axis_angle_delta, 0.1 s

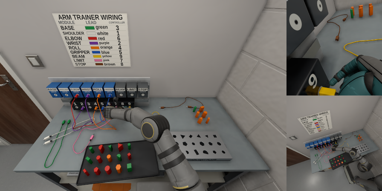R 609 256 70, 81 10 -57, -5 -97 -24, 14, tips 13 21 105, 13 58 106, 5 37 62. Base. Camera 26 159 667, 77 -1 -63, -1 -100 0

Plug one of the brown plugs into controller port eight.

position: -3.9 -1.7 3.8; rotation: 0.11 0.61 0.78 9.0; gripper: 1.4; thumb: 0.0 0.0 0.0; index: 0.0 0.1 0.0; middle: 0.0 0.0 -0.1
base: 0.0 0.0 0.0
